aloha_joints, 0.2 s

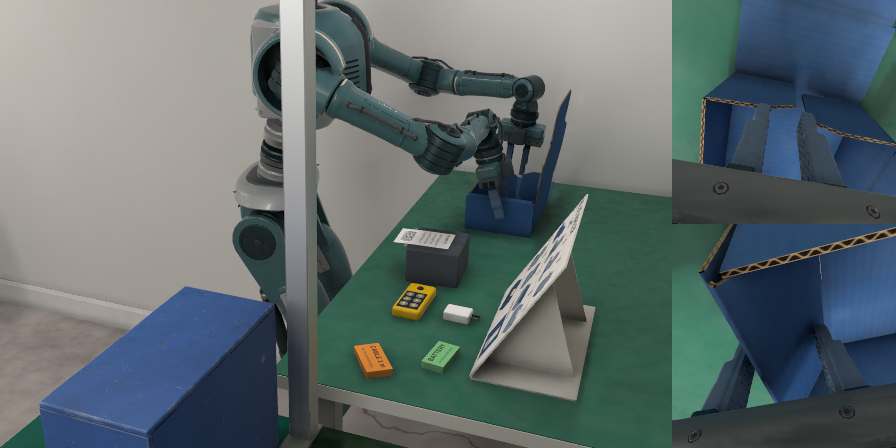R joints 64 4 -88 81 47 -87 92, 470 43 57, 30 -7 -95, 22 97 0, 50. L joints 55 38 -57 81 63 -99 -68, 505 257 88, -7 2 -100, 97 -22 -8, 25. Torso joints 438. Base. Camera 382 -1747 753, -15 91 -39, 99 17 0
[0.963, 0.662, -0.991, 1.418, 1.105, -1.733, -1.193, 0.22, 1.125, 0.070, -1.532, 1.422, 0.826, -1.519, 1.600, 0.46, 0.438, 0.000, 0.000, 0.000]

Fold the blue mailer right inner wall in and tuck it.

[0.946, 0.656, -0.998, 1.396, 1.092, -1.692, -1.205, 0.20, 1.127, 0.064, -1.531, 1.406, 0.831, -1.516, 1.590, 0.46, 0.437, 0.000, 0.000, 0.000]
